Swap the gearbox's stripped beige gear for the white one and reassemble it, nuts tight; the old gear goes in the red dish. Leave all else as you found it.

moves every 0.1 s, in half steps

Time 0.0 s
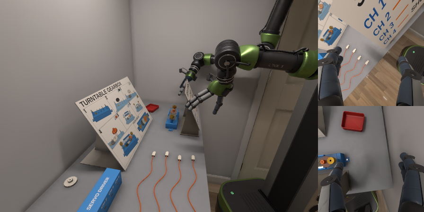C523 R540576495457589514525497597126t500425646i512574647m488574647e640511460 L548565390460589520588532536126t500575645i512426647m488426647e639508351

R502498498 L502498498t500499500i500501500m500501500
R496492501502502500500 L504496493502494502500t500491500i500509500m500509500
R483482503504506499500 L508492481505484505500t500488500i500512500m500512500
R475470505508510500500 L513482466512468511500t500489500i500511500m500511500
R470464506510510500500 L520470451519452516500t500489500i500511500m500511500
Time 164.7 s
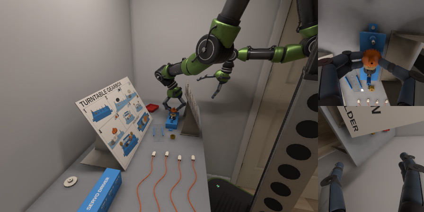C523 R578567480437571531437429532126t500425646i512574647m488574647e679502430 L524595453500600500598500480029t500523629i512476631m488477631e551506391

L497472504500492500500
L490472508500482500500
L483474515500466498500
L471476521500450498500
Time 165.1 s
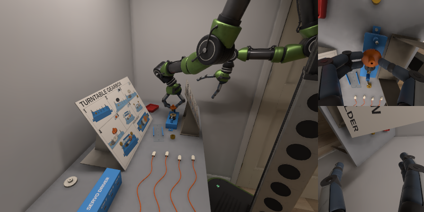C523 R578567480437571531437429532126t500425646i512574647m488574647e678502430 L522592455500600500599500489029t500523629i512476631m488477631e551506390

L462480527500436498500
L455486530500426498500
L456496528500422498500
L459508522500420498500
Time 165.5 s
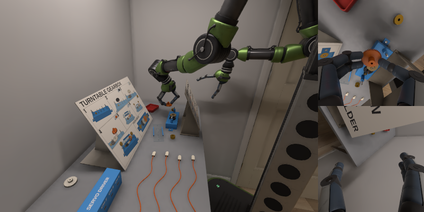C523 R578567480437571531437429532126t500425646i512574647m488574647e678502430 L514589460502600500594498534029t500523629i512476631m488477631e549506391

L462524515500418500500
L467538510500420500500
L475552505500422502500
L481564502499430504500
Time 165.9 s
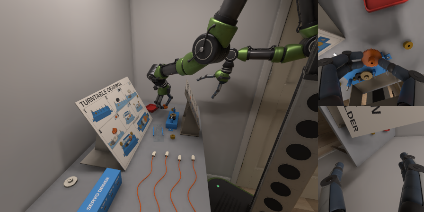C523 R578567480437571531437429532126t500425646i512574647m488574647e679502430 L509595462502600500572498569029t500523629i512476631m488477631e548506390

L486572499499438504500
L490572498501454504500
L495562497501470504500
L498548498
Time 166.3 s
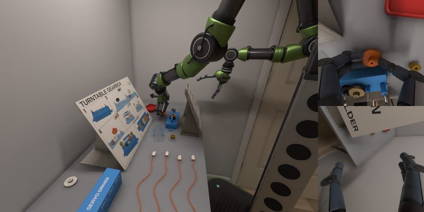C523 R578567480437571531436429532126t500425646i512574647m488574647e679502430 L507607462501600500547500588029t500523629i512476631m488477631e546505392

L500532498500494502500
L502520498
hold
hold
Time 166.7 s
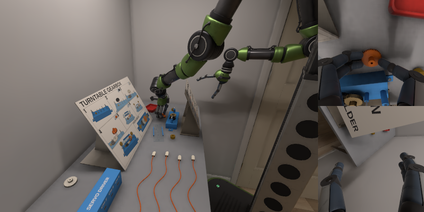C523 R578567480437571531437429532126t500425646i512574647m488574647e679502430 L507611463500600500545500589029t500523629i512476631m488477631e544503394

hold
Lt500493497i500507497m500506497
Lt500498499i500502499m500502499
Lt500501500i500499500m500499500
Lt500502500i500498500m500498500
Lt500504500i500496500m500496500
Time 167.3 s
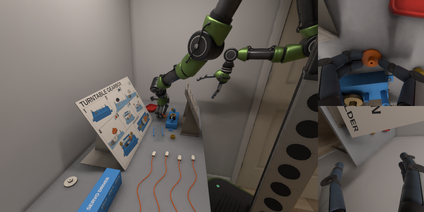C523 R578567480437571531436429532126t500425646i512574647m488574647e678502430 L507611462500600500545500589030t500523629i512476631m488476631e544503394

Lt500506500i500495500m500495500
Lt500510501i500493500m500493500
hold
Lt500504500i500497499
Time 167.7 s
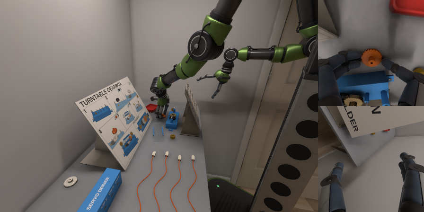C523 R578567480437571531437429532126t500425646i512574647m488574647e679502430 L507611462500600500545500589046t500532629i512469631m488470631e544503394

Lt500501500
hold
L500490498
L500478498
L501464496500504500500
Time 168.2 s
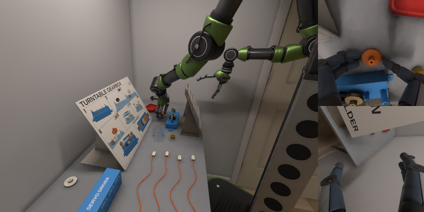C523 R578567480437571531437429532126t500425646i512574647m488574647e679502430 L507611462500600500545500589048t500533629i512468630m488468631e545504393

L503452495498512500500
L507442487496530499500
L511434478494550499500
L517430467496566499500
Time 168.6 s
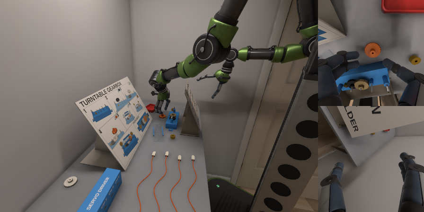C523 R578567480437571531437429532126t500425646i512574647m488574647e679502430 L508601461500600498558501582048t500533629i512468630m488468631e548506389

L524428460498576500500
L533432456500582498500
L540442455502584498500
L546460456502584498500
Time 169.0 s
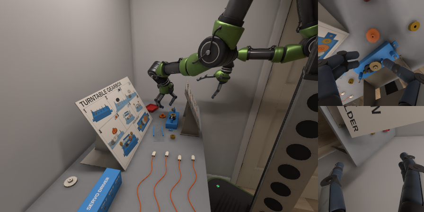C523 R578567480437571531437429532126t500425646i512574647m488574647e679502430 L512590454499600499588502548048t500533629i512468630m488468631e552508384

L547480460504584499500
L544502466502582498500
L538520473500576498500
L531534480498562498500
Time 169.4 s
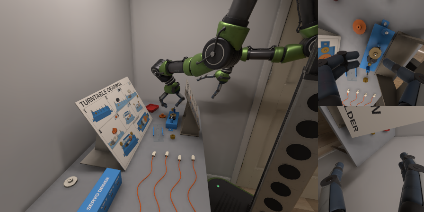C523 R578567480437571531437429532126t500425646i512574647m488574647e678502430 L519588448499600501600501507048t500533629i512468630m488468631e555509383

L521544486498548498500
L512548492498528500500
L505550495
L502542498
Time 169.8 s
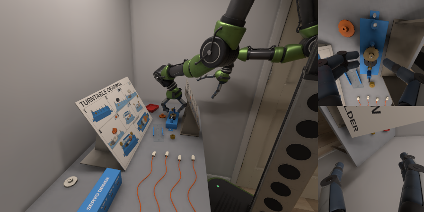C523 R578567480437571531436429532126t500425646i512574647m488574647e678502430 L522596446500600500598500480048t500533629i512468630m488468631e553508386

L500530498
L500516498500500500500
L500506498
hold
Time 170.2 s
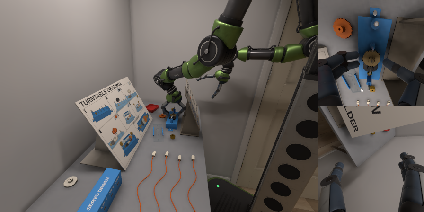C523 R578567480437571531437429532126t500425646i512574647m488574647e678502430 L522601446500600500598500480048t500533629i512468630m488468631e552507388

hold
Lt500496500i500504500m500503499
Lt500495500i500505500m500504499
Lt500495500m500505499
Lt500495500i500505500m500505500
